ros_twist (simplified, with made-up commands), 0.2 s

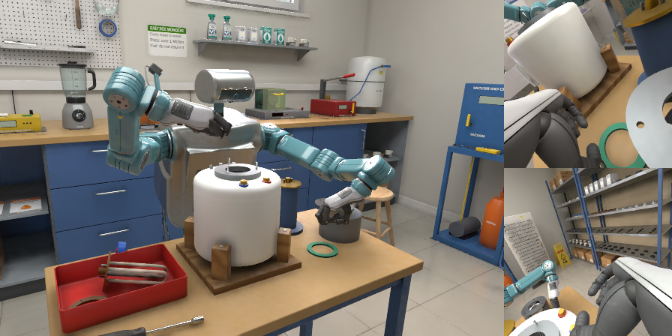R 628 -226 1106, -41 71 -57, 86 51 0, 16, tips 17 25 106, 17 69 108, 6 44 74. L 630 166 793, -15 0 -99, 27 96 -4, 16, tips 17 -24 106, 17 -68 107, 6 -43 74. Base. Camera 1374 -579 1243, -83 50 -26, 51 86 3

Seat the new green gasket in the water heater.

right_twist: {linear: {x: 0.000, y: 0.000, z: 0.000}, angular: {x: 0.00, y: 0.00, z: 0.00}}
right_gripper: {position: 0.016}
right_thumb: {thumb_x: 0.000, thumb_y: 0.000, thumb_z: 0.000}
right_index: {index_x: 0.000, index_y: 0.000, index_z: 0.000}
right_middle: {middle_x: 0.000, middle_y: 0.000, middle_z: 0.000}
left_twist: {linear: {x: 0.001, y: 0.090, z: -0.206}, angular: {x: -0.07, y: -0.48, z: -0.75}}
left_gripper: {position: 0.016}
left_thumb: {thumb_x: 0.000, thumb_y: 0.004, thumb_z: 0.001}
left_index: {index_x: 0.001, index_y: -0.005, index_z: 0.001}
left_middle: {middle_x: 0.000, middle_y: 0.000, middle_z: 0.004}
cmd_vel: {linear: {x: 0.000, y: 0.000}, angular: {z: 0.00}}
